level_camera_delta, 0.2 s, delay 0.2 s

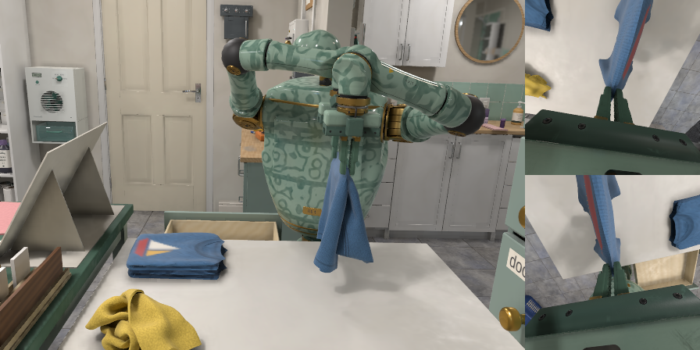R 195 238 1095, -3 100 -1, -100 -3 -3, 7. L 190 236 938, 0 100 1, 100 0 1, 7. Base. Camera 1346, 1 26 96, 100 -3 0

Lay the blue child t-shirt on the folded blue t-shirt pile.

R500500500500500500498 L500500500500500500499 B505502403
